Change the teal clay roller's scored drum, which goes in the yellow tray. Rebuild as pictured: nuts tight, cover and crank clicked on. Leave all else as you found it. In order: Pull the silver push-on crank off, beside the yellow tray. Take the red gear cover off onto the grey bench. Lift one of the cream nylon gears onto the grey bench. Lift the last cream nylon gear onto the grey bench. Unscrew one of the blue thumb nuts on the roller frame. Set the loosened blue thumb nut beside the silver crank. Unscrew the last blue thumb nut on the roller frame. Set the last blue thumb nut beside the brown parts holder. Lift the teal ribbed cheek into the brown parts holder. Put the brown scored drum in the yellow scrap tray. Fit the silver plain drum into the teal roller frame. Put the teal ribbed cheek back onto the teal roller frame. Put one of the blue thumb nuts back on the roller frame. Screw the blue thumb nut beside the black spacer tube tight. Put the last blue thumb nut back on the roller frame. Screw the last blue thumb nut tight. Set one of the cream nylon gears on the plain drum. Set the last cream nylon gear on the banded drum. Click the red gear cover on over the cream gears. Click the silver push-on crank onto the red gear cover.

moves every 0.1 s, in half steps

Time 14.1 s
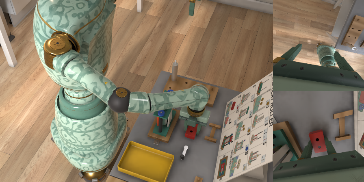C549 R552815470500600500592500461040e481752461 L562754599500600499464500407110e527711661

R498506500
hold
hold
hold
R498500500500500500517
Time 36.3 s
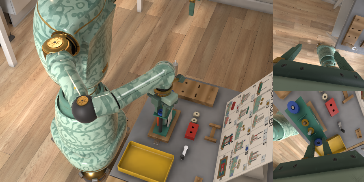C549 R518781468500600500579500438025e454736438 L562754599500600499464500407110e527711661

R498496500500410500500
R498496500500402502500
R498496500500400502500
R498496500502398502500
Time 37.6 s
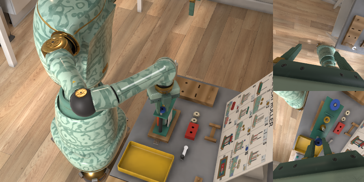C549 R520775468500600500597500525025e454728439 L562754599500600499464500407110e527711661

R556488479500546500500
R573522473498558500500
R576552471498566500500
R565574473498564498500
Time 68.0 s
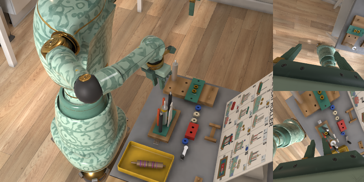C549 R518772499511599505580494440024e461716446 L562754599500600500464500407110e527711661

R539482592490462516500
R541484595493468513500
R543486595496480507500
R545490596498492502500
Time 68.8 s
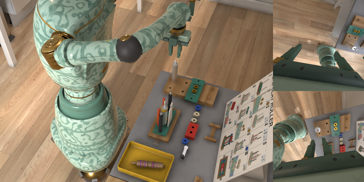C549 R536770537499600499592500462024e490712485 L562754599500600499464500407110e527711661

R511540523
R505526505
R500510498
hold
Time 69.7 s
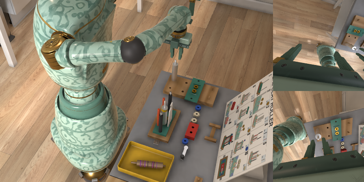C549 R538777542501600500592499461024e492716487 L562754599500600499464500407110e527711661

R498540502
R498540502502498502500
R498528502
R498514502500500500500
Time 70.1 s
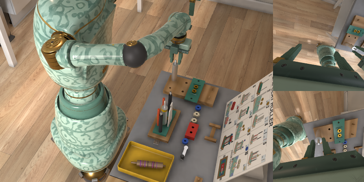C549 R538785542499600500592501462024e493721487 L562754599500600499464500407110e527712661

hold
hold
hold
R500498500500500500476
hold
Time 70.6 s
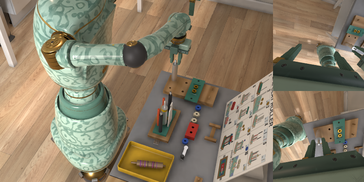C549 R538785542500600500592500462008e493721487 L562754599500600499464500407110e527711661

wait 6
R498498500
hold
hold
R498480500
R497456495
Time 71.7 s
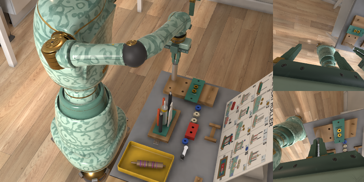C549 R538782542500600500592500462007e493720487 L562754599500600499464500407110e527712661

R496428483
R493408468
R489408448
R484418431
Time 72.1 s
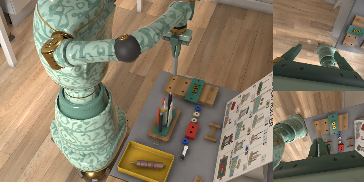C549 R536765533500600500592500462007e488710482 L562754599500600499464499407110e527711661

R482428420
R480436414
R479444407498502500500
R478450405
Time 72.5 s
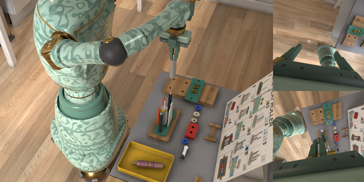C549 R532752514501600500592499461007e478702470 L562754599500600499464500407110e527712661

R476458401
R477468399500500502500
R477482399
R478498403
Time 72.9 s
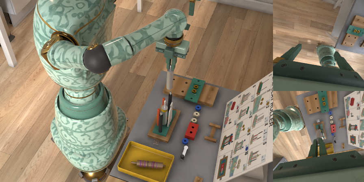C549 R527746496500600500592500461007e466699459 L562754599500600499464500407110e527712661

R483524427
R489542455
R494536478
R497516493
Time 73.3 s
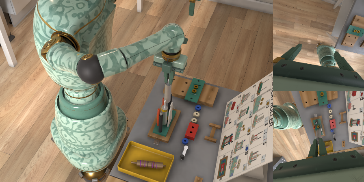C549 R525753484500600500592500461007e461703452 L562754599500600499464500407110e527712661

hold
hold
hold
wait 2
R499510504
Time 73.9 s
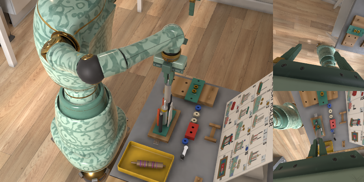C549 R525754485500600500592500461007e461704452 L562754599500600499464500407110e527711661

R501522506
R501530504
R500536502
R496548501
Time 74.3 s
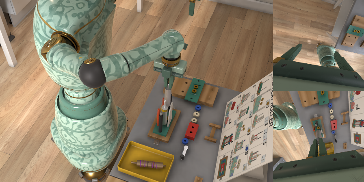C549 R525762485500600500592500461007e463707451 L562754599500600499464500407110e527711661

R496558499
R498562500
R498560500
R498550502
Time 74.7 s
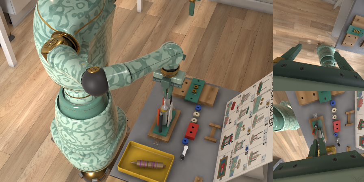C549 R525775485500600500592500461007e464714449 L562754599500600499464500407110e527711661

R498538500
R498524500
R498514500
R498508502
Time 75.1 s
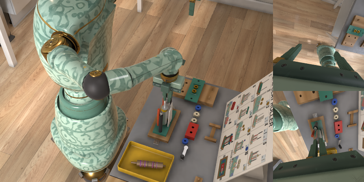C549 R525780485500600500592500461007e465717448 L562754599500600499464500407110e527711661

R498506500
R498504500
hold
hold
hold
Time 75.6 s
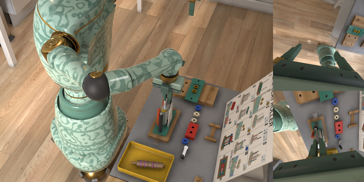C549 R525781485500600500592500461007e465718448 L562754599500600499464500407110e527711661

R498504500
R498510500
R498508500500498500500
R498504500
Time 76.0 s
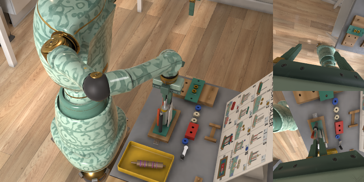C549 R525783485500600500592500461007e465719448 L562754599500600499464500407110e527711661

hold
hold
R498504500500500500515
hold
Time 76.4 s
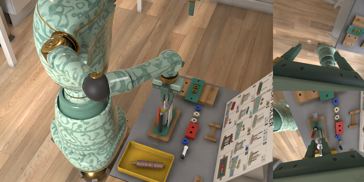C549 R525783485500600500592500462021e465719447 L562754599500600499464500407110e527712661

hold
hold
R500486502
R503462505
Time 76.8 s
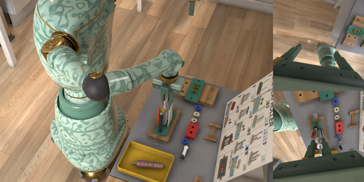C549 R525781485500600500592500462022e465719448 L562754599500600499464500407110e527712661

R517452518500500500540
R535462538500500500540
R551482558500500502540
R560502570500500500514
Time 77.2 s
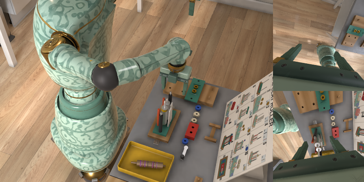C549 R532775492500600500592501462074e472715455 L562754599500600499464500407110e527711661

R565518576
R565528576
R564536573
R562542573
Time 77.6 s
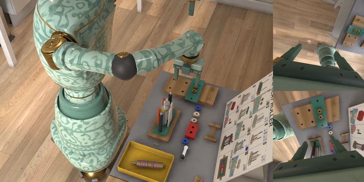C549 R548781510499600500592501461076e486719471 L562754599500600500464500407110e527711661

R559550568
R556558563
R546564553
R529568535
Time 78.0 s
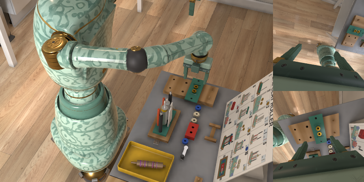C549 R559794523499600500592501461076e495729488 L562754599500600499464500407110e527711661

R515556517
R505530505
R500510500
hold
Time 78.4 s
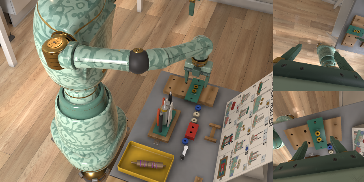C549 R560800524500600500592500461076e497734492 L562754599500600499464500407110e527711661

R500500500
hold
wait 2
R500528502
R501556506
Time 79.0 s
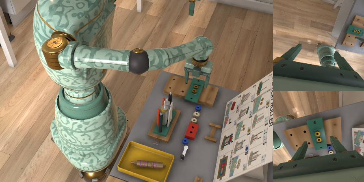C549 R560802524500600500592500461076e497736492 L562754599500600499464500407110e527711661

R499556506
R500538502
R498518500
hold
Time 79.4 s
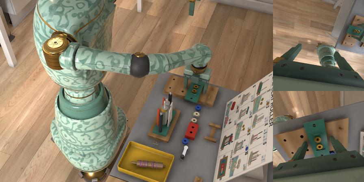C549 R561812524500600500592500461076e497741494 L562754599500600499464500407110e527711661

hold
hold
R500498500500500500472
hold
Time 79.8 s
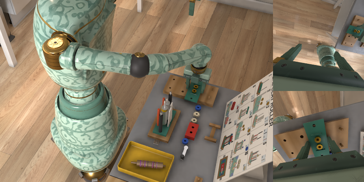C549 R561811524500600500592500461057e497741494 L562754599500600499464500407110e527711661

hold
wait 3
R497462497
R493422492
R487402483
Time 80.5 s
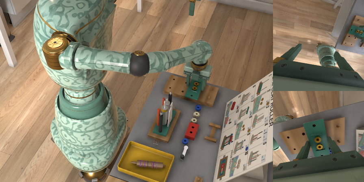C549 R560804524500600500592500461058e497736491 L562754599500600499464500407110e527711661

R477402473
R466406460500502502500
R458414450
R451424442
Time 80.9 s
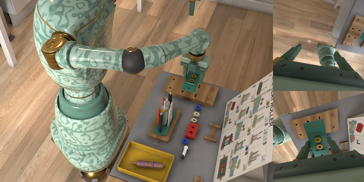C549 R554784516500600500592500461058e492723480 L562754599500600499464500407110e527712661

R444430437
R439440432
R438448427
R435458424
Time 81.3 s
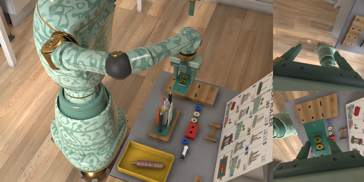C549 R541772502501600500592500461058e480713465 L562754599500600499464499407110e527712661

R433466422
R431478422
R434492426
R451514444
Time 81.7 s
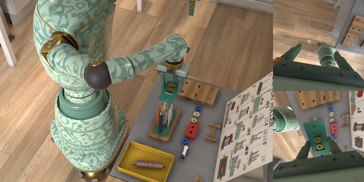C549 R527767486501600501592500461058e465711451 L562754599500600499464499407110e527712661

R470528467
R487524485
R495512497
hold
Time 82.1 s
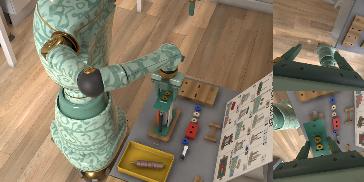C549 R524772482500600500592500461058e461713447 L562754599500600499464500407110e527712661

hold
hold
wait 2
R500506500
R500514500498498500500
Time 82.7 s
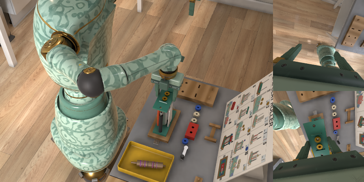C549 R523773482500600500592500461058e461713447 L562754599500600499464500407110e527711661

R502512500
R503502503
R501498504
R497498505
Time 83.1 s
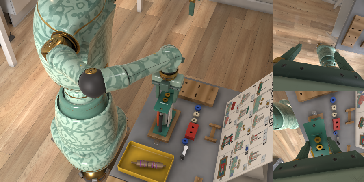C549 R524775482500600499592500462058e462714447 L562754599500600499464500407110e527711661

R495498503
R496498499
hold
hold
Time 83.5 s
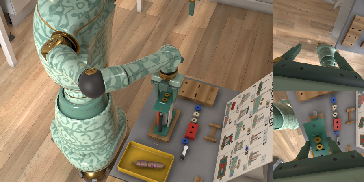C549 R524775482500600499592500462058e462714447 L562754599500600499464500407110e527711661

R500510500
R500520500
R498520498
R497510497
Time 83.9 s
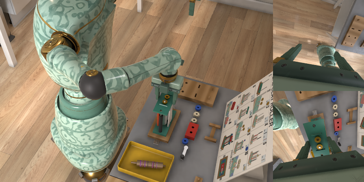C549 R524778482500600499592500462058e462716447 L562754599500600499464500407110e527712661

R500502500
R502500502
R501500504
R499498504
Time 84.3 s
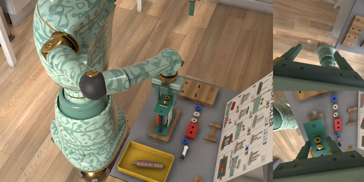C549 R524779482500600499592500462058e462716447 L562754599500600499464500407110e527711661

R495498503
R494498501
R497498497
R500498498
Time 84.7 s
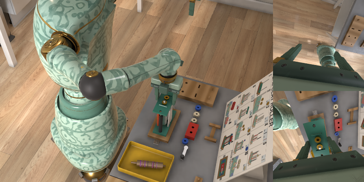C549 R523779482500600499592500462058e462716447 L562754599500600499464500407110e527711661

R500502500
R500506500
R498506500
hold
